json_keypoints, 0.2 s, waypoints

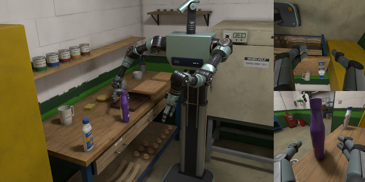R 215 -509 150, 74 64 -21, 65 -76 0, 97, tips 0 -57 145, 12 57 147, -12 57 147. L 666 59 307, 2 -29 -96, 100 1 1, 66, tips 0 42 146, 12 -41 147, -12 -41 147. Camera 1876 536 947, -82 -45 -35, -46 89 -4
{"right": {"points": [125.7, -585.0, 175.3, 176.7, -464.4, 150.3, 252.7, -552.7, 150.6], "thumb": [0.0, -56.8, 145.4], "index": [11.5, 56.8, 146.7], "middle": [-11.5, 56.8, 146.7]}, "left": {"points": [664.2, 93.4, 422.2, 709.0, 59.3, 307.9, 623.5, 58.1, 306.7], "thumb": [0.0, 41.9, 145.8], "index": [11.5, -40.7, 146.6], "middle": [-11.5, -40.7, 146.6]}}

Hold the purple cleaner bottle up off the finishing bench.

{"right": {"points": [152.6, -559.4, 162.7, 205.2, -440.8, 136.7, 277.8, -525.2, 137.4], "thumb": [0.0, -56.4, 145.4], "index": [11.5, 51.8, 146.7], "middle": [-11.5, 51.8, 146.7]}, "left": {"points": [664.4, 93.6, 422.1, 709.0, 59.5, 307.8, 623.8, 58.3, 306.7], "thumb": [0.0, 41.7, 145.8], "index": [11.5, -40.8, 146.7], "middle": [-11.5, -40.8, 146.7]}}
